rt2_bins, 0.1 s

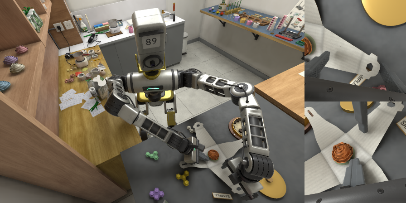R 457 236 17, 18 73 -66, 97 -23 0, 0. L 564 318 43, 1 0 -100, 96 30 0, 110. Base. Camera 690 32 721, -66 -5 -75, 2 100 -9

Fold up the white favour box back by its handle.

0 128 128 128 128 128 128 255 126 127 128 128 128 128 1 128 128 128
